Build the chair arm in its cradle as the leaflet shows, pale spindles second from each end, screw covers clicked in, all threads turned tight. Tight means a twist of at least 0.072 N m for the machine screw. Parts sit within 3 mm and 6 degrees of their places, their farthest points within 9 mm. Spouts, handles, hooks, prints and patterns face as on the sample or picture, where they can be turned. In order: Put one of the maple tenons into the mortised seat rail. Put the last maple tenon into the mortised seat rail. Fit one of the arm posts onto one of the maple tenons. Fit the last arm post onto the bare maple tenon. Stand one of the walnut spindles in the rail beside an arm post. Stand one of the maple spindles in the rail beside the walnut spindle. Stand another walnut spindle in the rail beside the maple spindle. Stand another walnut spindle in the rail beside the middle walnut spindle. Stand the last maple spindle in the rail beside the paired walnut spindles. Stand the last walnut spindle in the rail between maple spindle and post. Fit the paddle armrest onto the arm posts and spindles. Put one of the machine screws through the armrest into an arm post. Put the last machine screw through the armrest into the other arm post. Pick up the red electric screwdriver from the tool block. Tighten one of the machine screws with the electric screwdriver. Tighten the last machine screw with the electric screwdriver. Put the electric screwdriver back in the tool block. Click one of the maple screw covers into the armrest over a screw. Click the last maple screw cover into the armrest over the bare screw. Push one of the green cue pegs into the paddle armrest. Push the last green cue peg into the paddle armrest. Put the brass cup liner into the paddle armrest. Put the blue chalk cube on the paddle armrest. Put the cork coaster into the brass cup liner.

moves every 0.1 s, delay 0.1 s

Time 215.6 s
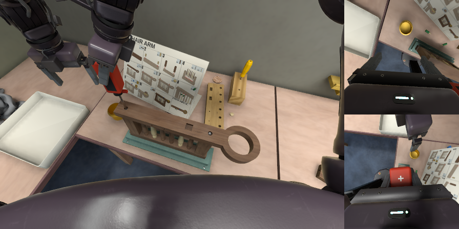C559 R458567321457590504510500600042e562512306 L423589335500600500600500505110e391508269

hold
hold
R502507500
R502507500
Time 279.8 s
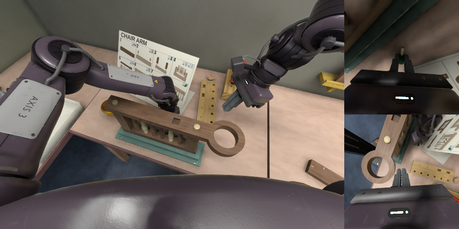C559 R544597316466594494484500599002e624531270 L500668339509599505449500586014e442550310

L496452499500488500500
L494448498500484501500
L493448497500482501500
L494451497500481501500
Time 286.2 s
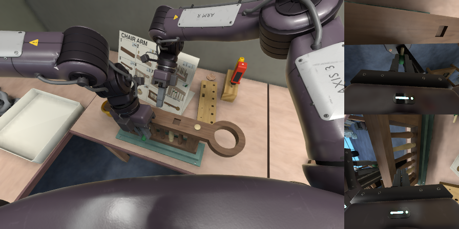C559 R489612327480576439524564572002e551530312 L480610297521596481591474469014e396525287

hold
hold
hold
R502499498 L502499499
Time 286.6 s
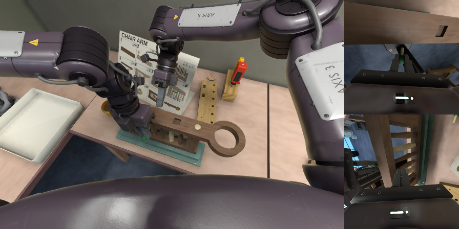C559 R489612327480576439524564573002e551530312 L480610297521596481591474469014e396525287

R503499497 L503500499
hold
hold
hold
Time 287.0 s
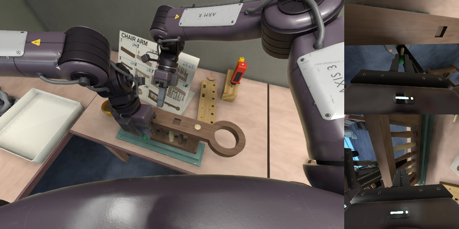C559 R489612327480577439524564573002e551530313 L480610297521596482591474469014e397525287

hold
R501500493 L503499502
R500500489 L505499506
R500500490 L505499506501499500500
R500499492 L503499504
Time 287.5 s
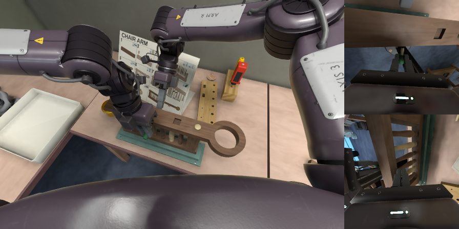C559 R489612325480577439524564573002e554530313 L481610299521596481591474469014e398525288

R500499494 L502500502
L501500501
R500500497 L502499502
R500500496 L503499504
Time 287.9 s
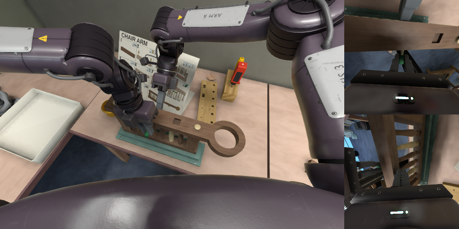C559 R489612323480577439524564573002e555530313 L482610300521596482592474469014e398525289

L503499505
R500500495 L503499506
hold
L502499503
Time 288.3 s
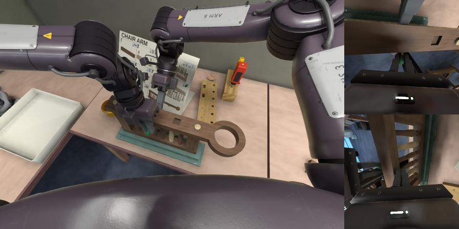C559 R489612323480577439525564573002e555531313 L482610302521596481592474469014e400525290

hold
R500500495
L502499503
L503499505
R501500496 L504499507
L504499509
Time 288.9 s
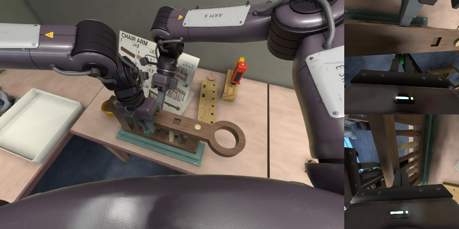C559 R489612323480577439525564573001e556531313 L482610303521596481592474469014e400525290

R500500495 L504499510
R499500492 L505499511
R498500489 L506499512
R498500489499500501500 L505499510
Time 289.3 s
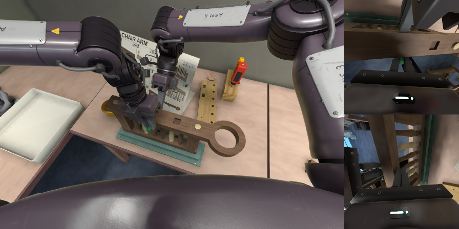C559 R489612323480577440525563573001e556531313 L483610305521596481592474469014e402525291

hold
R498500490 L503500506
R499500492 L502500503
R499500493 L502500503502500499500
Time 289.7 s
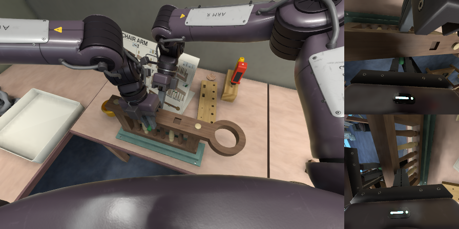C559 R489611324479578441526563574000e557531313 L483610305521596480592474470014e402525292

hold
hold
R500500496 L501499501
R501500499 L501499498
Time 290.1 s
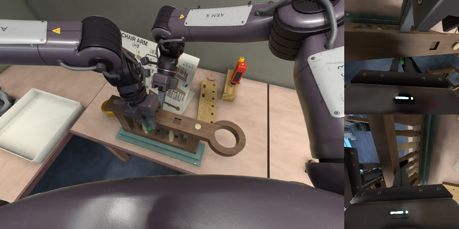C559 R489612323479577440525563573001e556531313 L483610305521596481592474469014e402525291

R503500503
R504499507
R504499505 L501499499
hold
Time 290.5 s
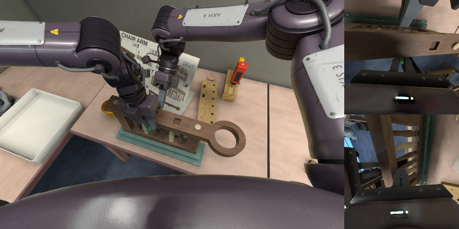C559 R490612326479577439525564573002e554530313 L483610305521596482592474469014e401525291

hold
hold
L501499498500500500514
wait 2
L501499499
hold
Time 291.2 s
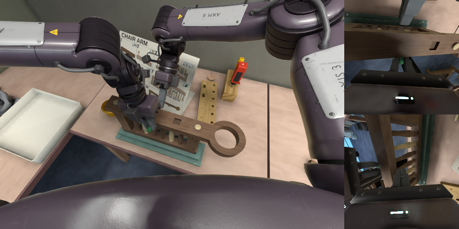C559 R490612326479577439524564573002e554530313 L483610305521596482592474469014e401525291

hold
R502497503 L500496497
R504494510 L499488494
R505493510 L498483492e496491493
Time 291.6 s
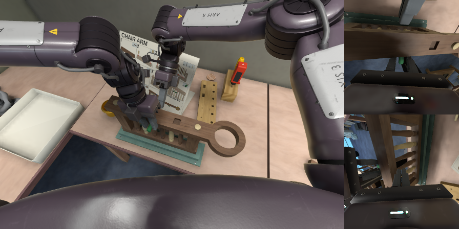C559 R490611327479576439524564572002e553530313 L483609305521596482591474469028e401525290

R503496503 L498484492e497490493
L499488493
hold
hold
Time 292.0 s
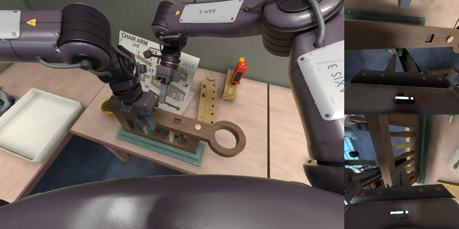C559 R491609330479577439524564573002e551528312 L482603302521596482592474469028e399521287

R501500499
L501499499
L496496503501503500510
L487491512502507501500
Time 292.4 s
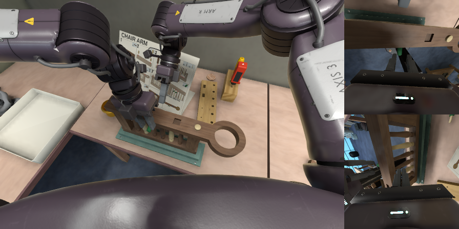C559 R491610330479577439524564573002e550528312 L482603302521596482591474469028e399521287

L478487522503512501500
L473486529504516501500e503482492
L471489533504518501500e508477493
L473494534504518501500e511483498
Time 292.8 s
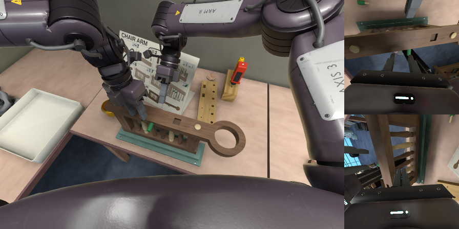C559 R491609330479577439524564573002e551528312 L473598311518597483585476453038e398517284

L476499534505518501500
L478504534505519501500
L480508533505519501500
L483513533505519501500
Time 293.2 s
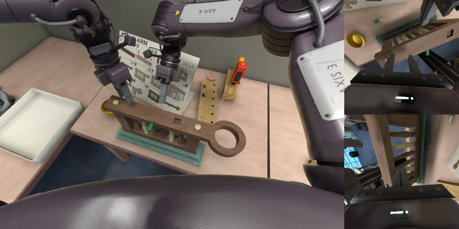C559 R491609330479577439524564573002e551528312 L461597327512598485569480430038e402511284

L485518532505519500500
L487522530504518500500
L489526529504518500500
L490531528504519500500e515519520
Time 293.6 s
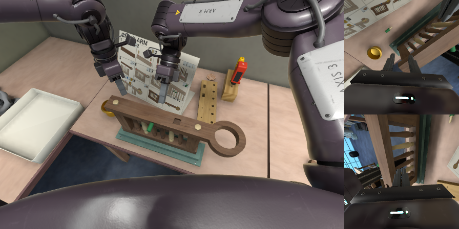C559 R491609330479577439524564573002e551528312 L454605341508599488546485412038e408513289

L492535527504519500500e512528521
L495539524504518499500e510533520
L498542521504518499500e511534518
L501543517504519499500e511536516
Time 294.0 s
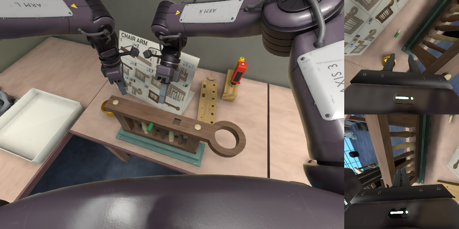C559 R491609330479577439524564573002e551528312 L450621354506599491519490402038e412523297

L505543511504519499500
L510543506504518498500e512531511
L514542501504518498500e512530509
L516542496503518498500e512527508
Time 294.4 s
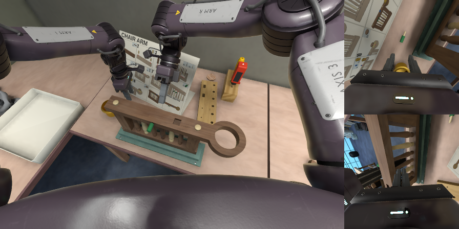C559 R491609330479577439524564573002e551528312 L451641360506600494490495401038e417537303

L516537494503516498500e511524506
L515528493502513498500e510520505
L510517495502508499500e507514503
L505507497501503499500e504509502
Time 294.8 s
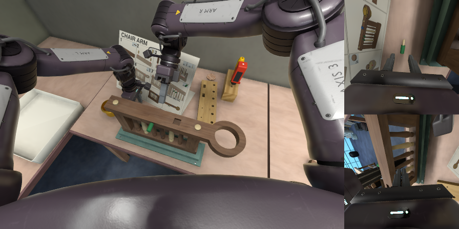C559 R491609330479577439524564573002e551528312 L458657358508600496466499406038e420547305

hold
L500498499500500500500
hold
hold
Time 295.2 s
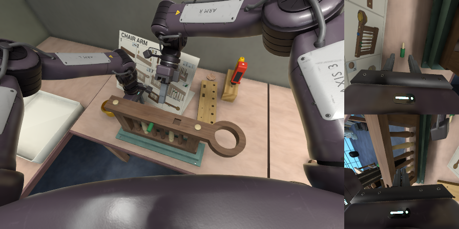C559 R491609330479577439524564573002e551528312 L459659358508600497463500407038e420549305

L501510497500499500500
L502521495
L502524496500499500500
L502519498
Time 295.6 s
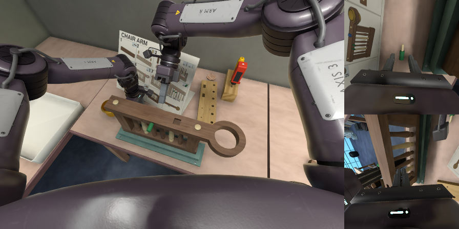C559 R491609330479577439524564573002e551528312 L459665357508600496464500407038e421552305

L501510498
L501503498
hold
hold
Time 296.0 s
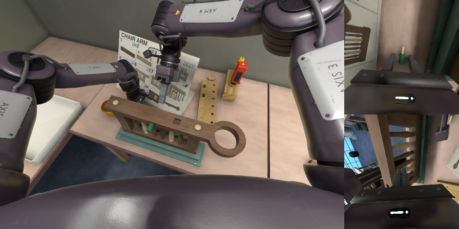C559 R491609330479577439524564573002e551528312 L459669357508600497465500406038e423556305

hold
hold
L500498499
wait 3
L500499499501500500463
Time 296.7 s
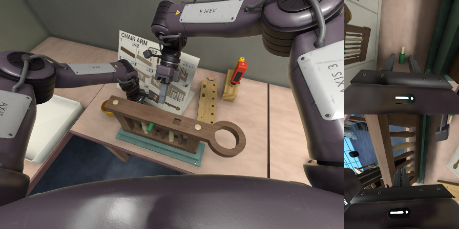C559 R491609330479577439524564573002e551528312 L459669357508600497465500406038e423556305

hold
hold
hold
hold
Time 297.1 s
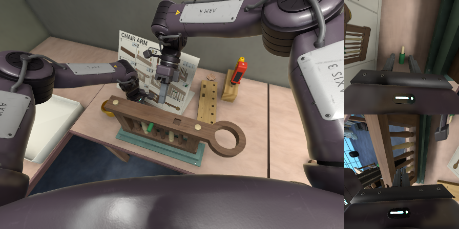C559 R491609330479577439524564573002e551528312 L459669357509600497465501406031e422555305

hold
hold
hold
L501492498500499501500
L501479498
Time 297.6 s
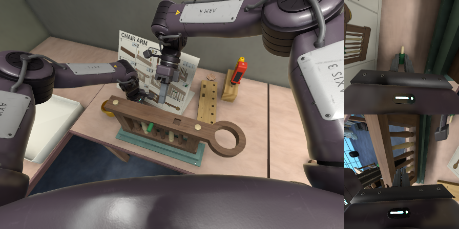C559 R491609330479577439524564573002e551528312 L459669357509600497465501406014e422555305

L502466496498495500500
L504457492496489500500
L506453489495486501500e495476499
L506452488494484501500
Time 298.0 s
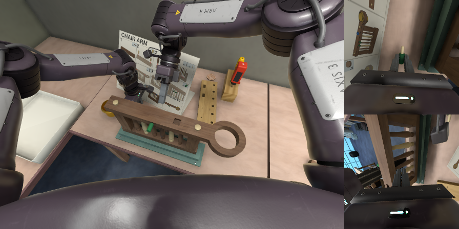C559 R491609330479577439524564573002e551528312 L460656356508600496473498404014e418548304

L507453488494483501500
L507454487494483500500
L507455487494483500500e497482496
L507455486493483499500e499476495
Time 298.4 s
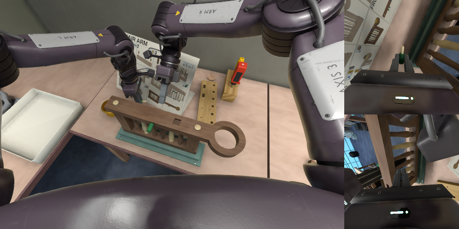C559 R491610330479577439524564573002e551528312 L463636351509599490498490401014e414539302

L507456485494484499500e500472494
L507457484494484499500e498473492
L506460482494483498500e495475489
L506462481494483498500e493479488
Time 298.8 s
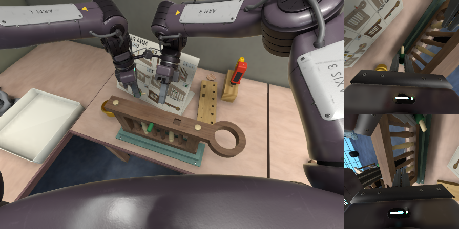C559 R491610330479577439524564573002e551528312 L466616345514598484523481405014e412527298

L505464479495484498500e490482486
L505468475495484497500e485486484
L503475469495483497500e479489480
L501484462495483497500e473498477
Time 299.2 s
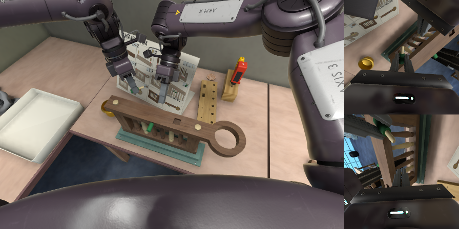C559 R491609330479577439524564573002e551528312 L468600336522596481546472415014e405518290

L499492455494483497500e467509475
L499498452494484496500e466516474
L499501454495484496500e468519472
L499503456495484496500e472520471
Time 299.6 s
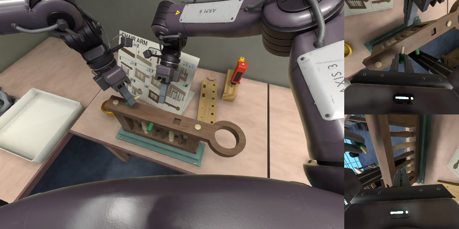C559 R491609330479577439524564573002e551528312 L468596318532593481564464432014e391521278

L501505461494484496500e474524473
L503510467495483496500
R496501499 L505517476496483496500
R486503500 L507524486498483496500
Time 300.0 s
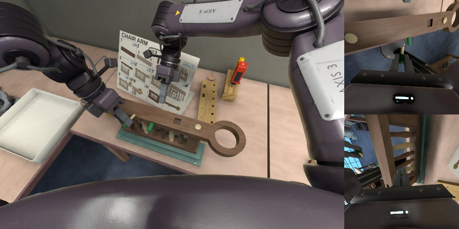C559 R491609330479577439524564573002e551528312 L468599301543589484576455454014e379531265

R479504500 L508524496499486497500
R478504500 L508518506500491498500
R484503499 L507510509500495499500
L505503505
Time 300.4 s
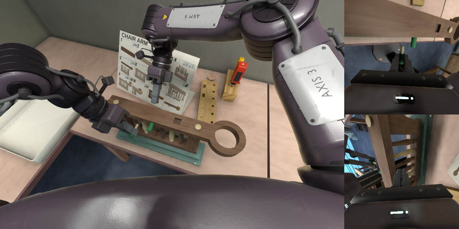C559 R483611331479577439524564573002e542531312 L471609299549587491582450471014e376538262

hold
R502499498
hold
hold
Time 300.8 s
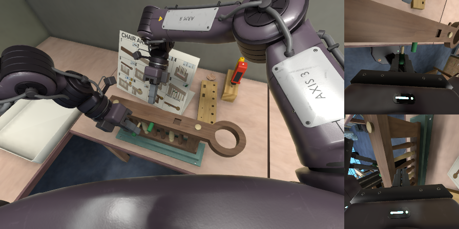C559 R481611331479577439524564573002e540531311 L472610300550586492582450473014e376538262

hold
hold
hold
hold
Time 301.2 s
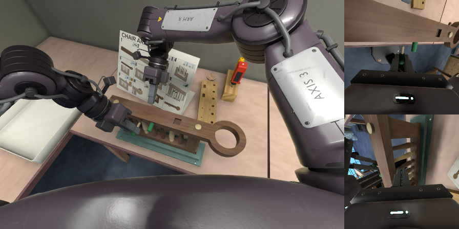C559 R481611331479577439524564573002e540531311 L471610300550586492582450473014e377538262

hold
L502500499
hold
hold
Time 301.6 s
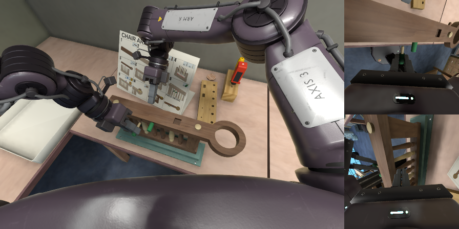C559 R481611331479577439524564573002e540531311 L472610300550586492582450472014e377538263

hold
R500499492 L502499501
R498499487 L502499504501500500500
R499500488 L503499504
R500500491e502498499 L503499503
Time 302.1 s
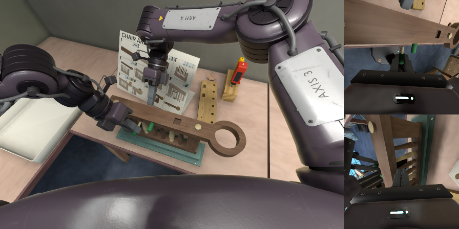C559 R480611328479577439524564573002e542532312 L472610302550586492582450472014e377537263

R500499494e501496499 L502499502
R501499496e499498499 L502500502
R501499496e498500499 L502500503
R500499496500500500500e497499499 L503499504
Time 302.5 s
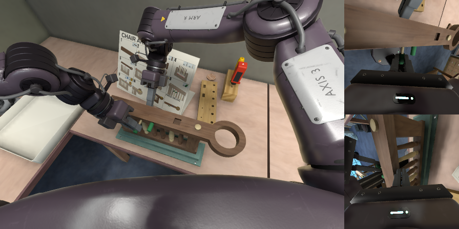C559 R480611326479577439525564573002e544531312 L473610303550586493582450472014e378537265

R500499495e497501500 L503499504
Re497502500 L503499505
R500500495
hold
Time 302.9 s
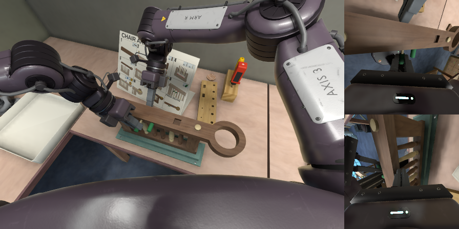C559 R480612326479577440525564573001e545531312 L473610305550586492582450472014e379537267

hold
L503499505
L504499507
L504499508
L504499509
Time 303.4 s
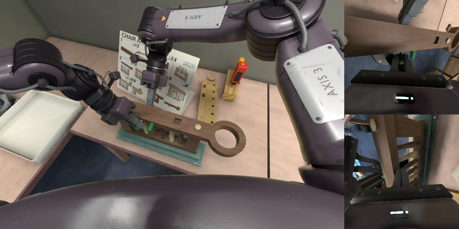C559 R480611326480577440525564573001e545530312 L474610306550586492582450472014e379536268

R499500492 L505499511
R498499489 L505499512
L505498510
R498500490 L504498508
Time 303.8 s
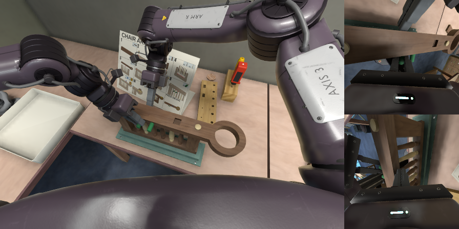C559 R480611326479578441526563573000e546530312 L474610308549586490582450472014e381536271

R499500492 L502498505
R499500494 L501498502
L501498501
hold
